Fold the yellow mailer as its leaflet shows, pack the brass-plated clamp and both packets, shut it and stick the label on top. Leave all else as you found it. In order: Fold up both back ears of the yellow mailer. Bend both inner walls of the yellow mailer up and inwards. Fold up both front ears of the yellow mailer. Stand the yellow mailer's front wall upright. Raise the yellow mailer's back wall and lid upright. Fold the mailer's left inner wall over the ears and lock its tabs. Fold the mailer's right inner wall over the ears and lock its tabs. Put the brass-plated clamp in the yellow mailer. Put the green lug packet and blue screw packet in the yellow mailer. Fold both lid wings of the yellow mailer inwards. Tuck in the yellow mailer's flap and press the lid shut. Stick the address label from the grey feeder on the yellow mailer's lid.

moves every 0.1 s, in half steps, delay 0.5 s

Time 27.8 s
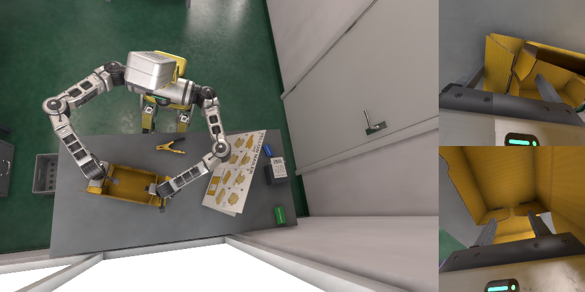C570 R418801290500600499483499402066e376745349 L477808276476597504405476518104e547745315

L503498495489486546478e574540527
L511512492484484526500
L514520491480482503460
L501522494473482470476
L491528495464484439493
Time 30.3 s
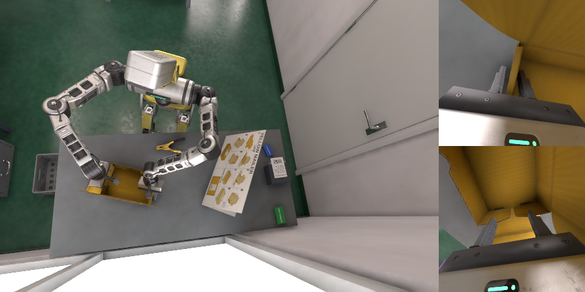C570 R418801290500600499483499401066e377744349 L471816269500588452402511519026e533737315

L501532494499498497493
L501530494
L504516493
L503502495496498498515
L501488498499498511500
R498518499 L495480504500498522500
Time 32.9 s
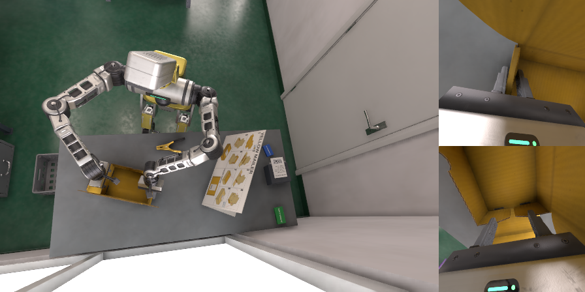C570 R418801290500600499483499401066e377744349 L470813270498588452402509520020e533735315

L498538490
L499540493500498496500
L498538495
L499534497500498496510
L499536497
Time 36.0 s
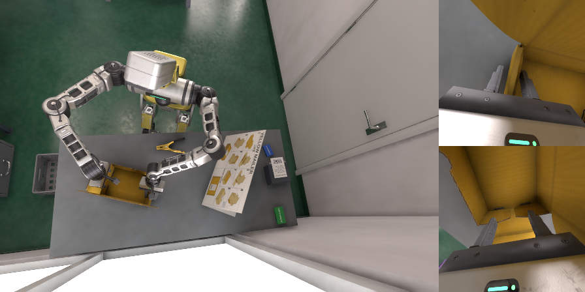C570 R418801290500600499483499401066e377744349 L470813269490588454402500520036e538736315

L499516493
L499524493
L498532490
L497540492
L498542495
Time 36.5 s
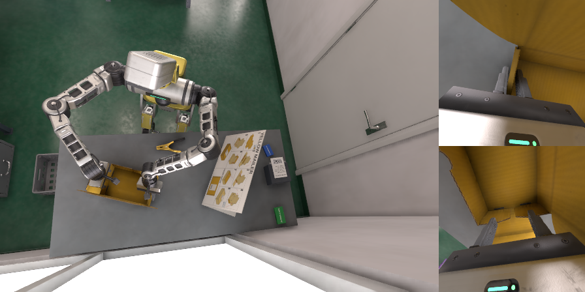C570 R418801290500600499483499402066e377744349 L470813268500588452403511521015e532735315

L499538497500498496507
L499534497500498496510
L499534497
L499532497
L500532496
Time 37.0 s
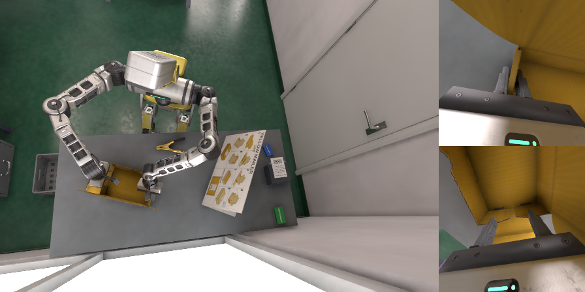C570 R418801290500600499483499402066e377745349 L470815267498587452403510522015e532737315

L500534496
L500534496
hold
L500534496496500498494
hold
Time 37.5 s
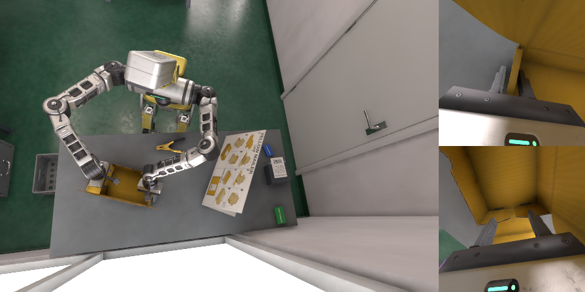C570 R418801290500600499483499402066e377745349 L470817267499588453403511522025e532738314

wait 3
L500532496
L500518496e487498500
L500502496496498498516
L497490501499498511500
L497482505500498522500
L499486506500498518500
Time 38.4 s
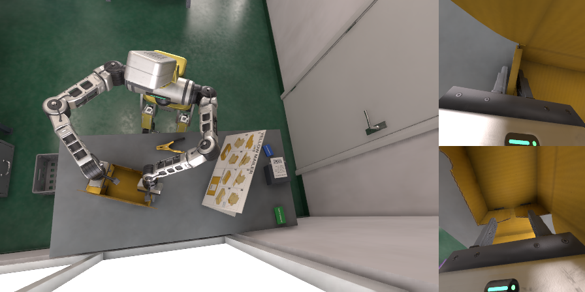C570 R418801290500600499483499402066e377745349 L470817267499588453403511522019e532739314

L499494502
hold
hold
hold
hold
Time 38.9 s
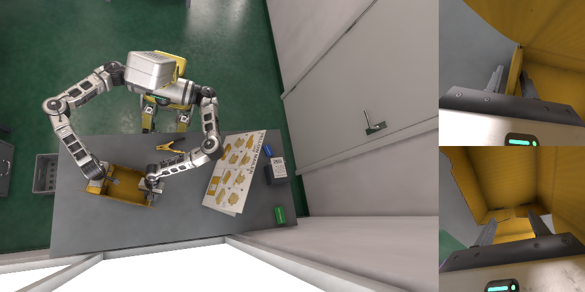C570 R418801290500600499483499402066e377744349 L470814268491588454402501522036e536737315

L497500496498502487494
L497498494497502476484
L497504492497500480500
L503512490497500492492
L502514492
L498516495501500498500
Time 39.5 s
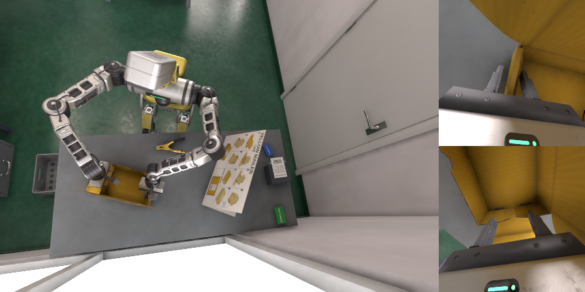C570 R418801290500600499483499402066e377744349 L470813268491588454402501521036e538736315

L499524493
L498532490
L497538492
L498542495500498496507
L499538497500498496500
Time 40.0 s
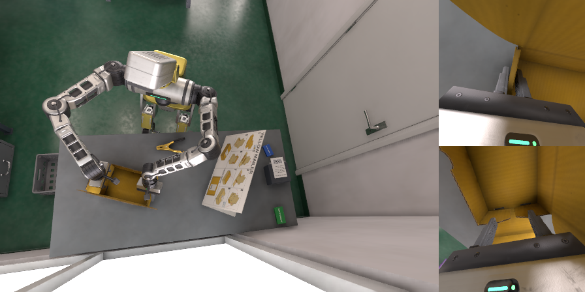C570 R418801290500600499483499402066e377744349 L470813267499588452403511523015e532736315

L499536497500498496510
L499536497e483510498
L499532497e485508499
L500532496499498497500e488510498
L500534496
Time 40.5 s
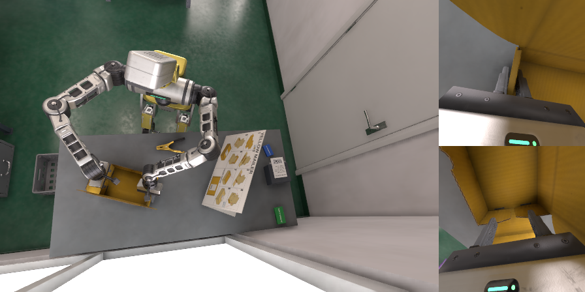C570 R418801290500600499483499402066e377744349 L469815266498587451403510523015e532738314

L500534496
hold
L500534496496498498494
hold
hold
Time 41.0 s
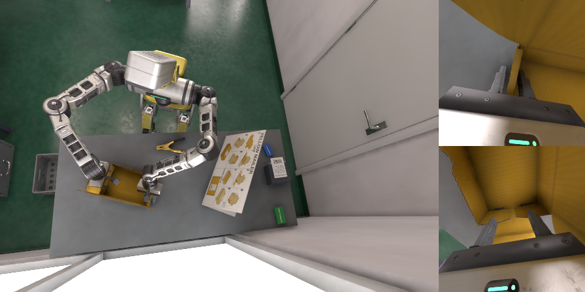C570 R418801290500600499483499402066e377745349 L470817266499588453403511523025e531738314

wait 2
L503532495
L501518494
L500502496496498498516
L500490500499498511500
L497482505501498521500
L497486505500498518500
L499494502
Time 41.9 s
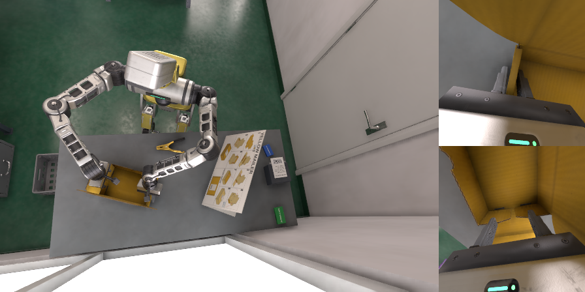C570 R418801290500600499483499402066e377745349 L469817266498588453403510523020e531738314

hold
hold
hold
L499502497
hold
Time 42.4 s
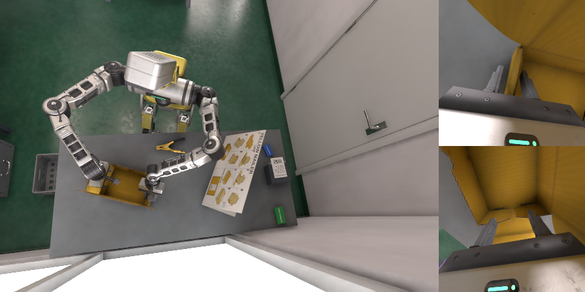C570 R418801290500600499483499402066e377745349 L469813268489588454403500523036e537737315

hold
L497500496498502486494
L496498495495502475484
L497504494497502480500
L503510490499500493492
L502512492
hold
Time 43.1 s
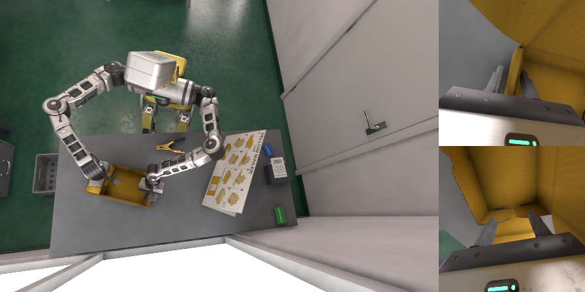C570 R418801290500600499483499402066e377745349 L469813268489588454403500522036e538737315

L500512496
L498514495499500497497e491500500
L497522492e489504499
L498530490e487514495
L497538492e487518495
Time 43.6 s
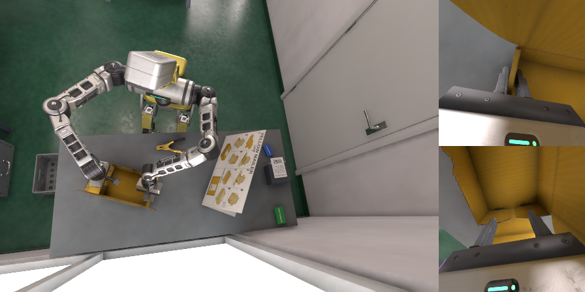C570 R418801290500600499483499402066e377745349 L469813267499588452404511524015e532736315

L499544493e485520494
L500540496e484516496
L501536498
hold
hold
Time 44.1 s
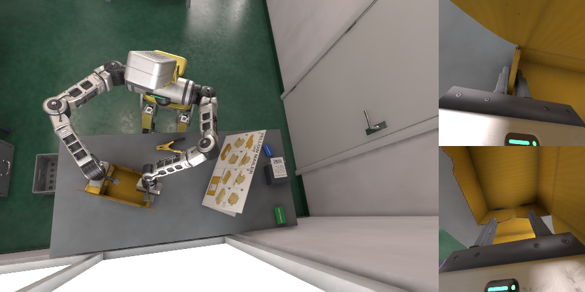C570 R418801290500600499483499402066e377745349 L469814266498587452404511524015e532736315

hold
hold
L499534497
L501536498500498496505
L501538498
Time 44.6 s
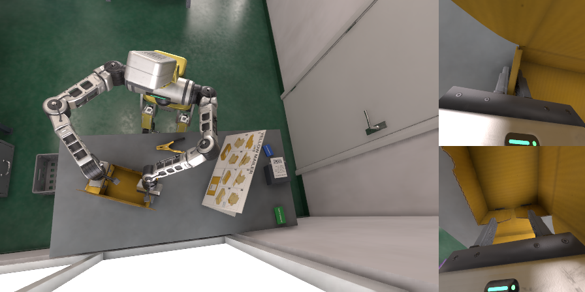C570 R418801290500600499483499402066e377745349 L469816265497587451404510524015e531738315

L502538496
L502532496
hold
hold
L500534496
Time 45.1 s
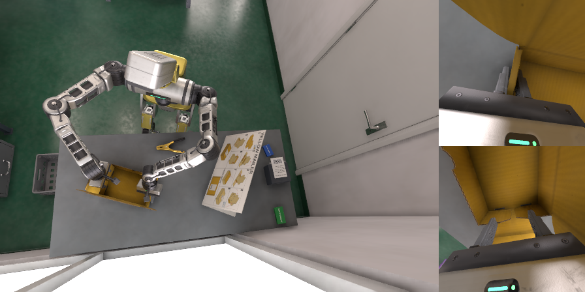C570 R418801290500600499483499402066e377745349 L469816265497587452403510524019e531738315

L500536496498498499494
hold
hold
hold
hold
hold
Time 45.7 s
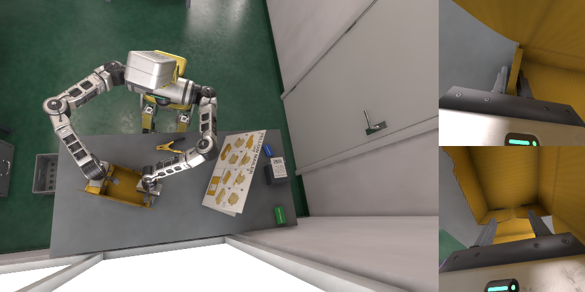C570 R418801290500600499483499402066e377745349 L469817266499588453404512524020e531738314

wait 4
L498516490495502497503
L497498489496504500520
L494486495496502512500
L495480502500500522500
L495482504502500519500
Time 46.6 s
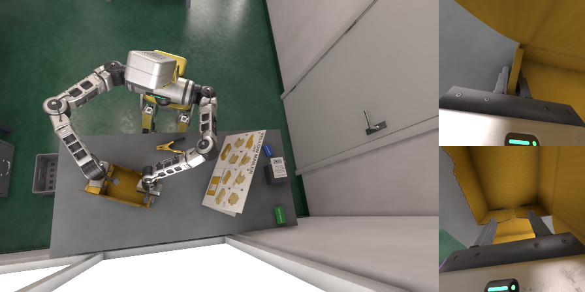C570 R418801290500600499483499401066e377745349 L469817266499589454403511523016e531739314

hold
hold
hold
hold
hold
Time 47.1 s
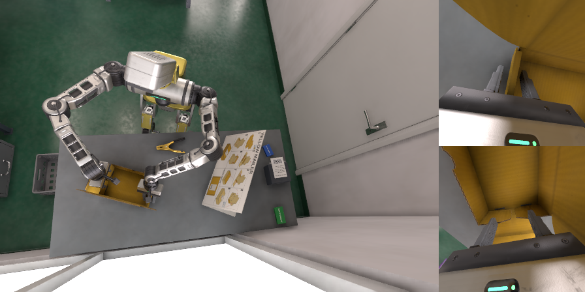C570 R418801290500600500483500401065e377745349 L468814266490588454403502525036e535738315

hold
L498504499
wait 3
R498498499 L498510495500500500488
R496478500500494500494 L497516492500500500472
R492448503498470495500 L499516493
R485428508496442491540 L500512496
R475436505494424490540 L500520496
R475456501493414492540 L499526497
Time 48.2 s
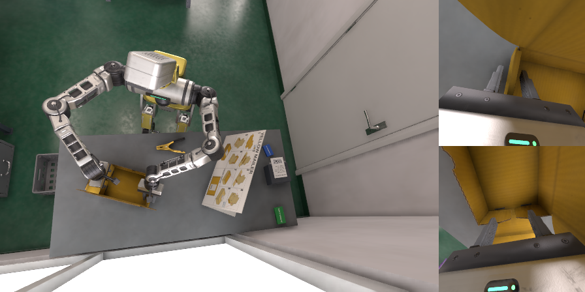C570 R418801290500600500483500401066e377744349 L468813266488588454403500525036e537738315

R473478495491410495500e484500514
R474494489490410497500e488502510
R474500489490410497500
R476504490490410497500
R479518489492422498500 L501524498
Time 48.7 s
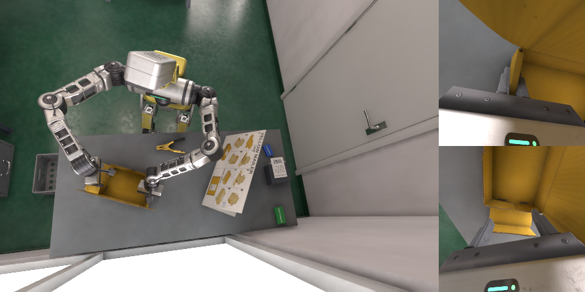C570 R415789291505600498519497402095e373741353 L468815265488588454403500525009e536739314

R482540491493438496500
R490576493494464495500
R496604495497486494500
R505608496499498493500
R509592496499500493500
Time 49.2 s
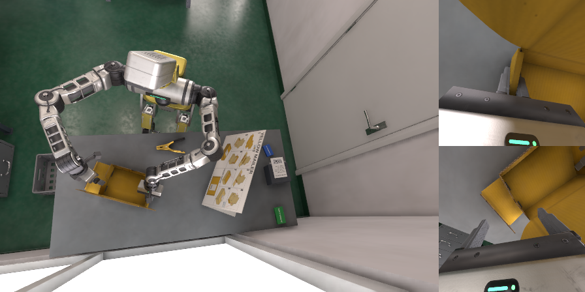C570 R408785290512599496585488448104e370743356 L468815265488588454403500525009e536739314

R514558494498500495500
R519522494499500497500
R525482491497500492500
R530454491497500485500e500484500 Le495510497
R543438486493500474500e500482500
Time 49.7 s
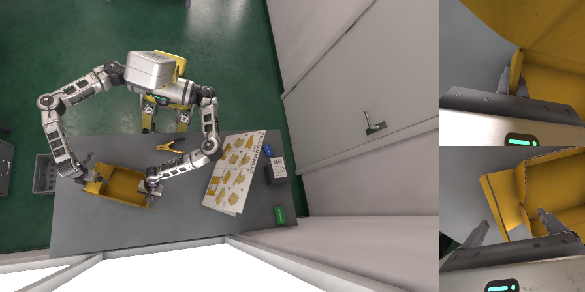C570 R406805289518598495595482476104e367754357 L468815265488588454403500525009e536739314

R554436483491500466500
R547448484482504457500
R532464487475508453500
R511484492472512454500
R496498495470516462477
